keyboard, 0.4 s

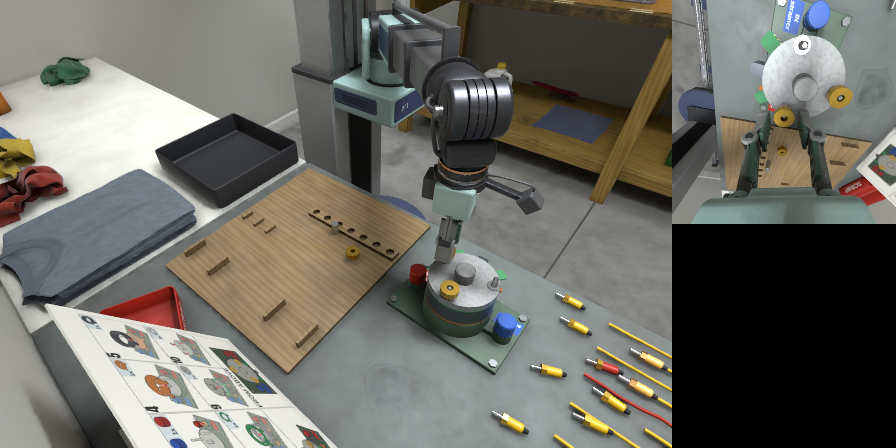R 148 451 431, 0 100 1, -45 1 -89, 35. Camera 581, -4 68 74, 100 6 0

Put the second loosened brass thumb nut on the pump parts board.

> f6 e13
